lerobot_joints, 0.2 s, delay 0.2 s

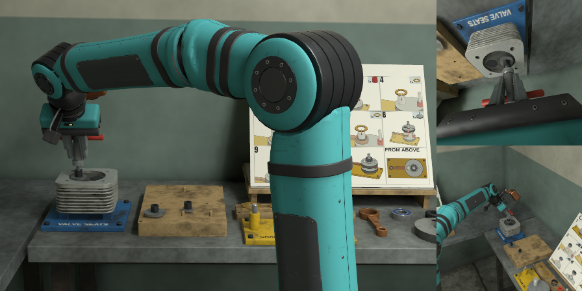R joints -20 2 98 -27 58 55, 752 166 991, 49 -22 -84, 41 91 0, 18. Camera -537 466 1354, 87 -42 -26, -43 -90 2
{"j1.pos": -20.4, "j2.pos": 2.3, "j3.pos": 97.7, "j4.pos": -26.8, "j5.pos": 58.1, "j6.pos": 54.6, "grip.pos": 16}

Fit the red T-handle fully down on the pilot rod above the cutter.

{"j1.pos": -20.5, "j2.pos": 2.4, "j3.pos": 98.8, "j4.pos": -27.2, "j5.pos": 57.0, "j6.pos": 55.3, "grip.pos": 0}
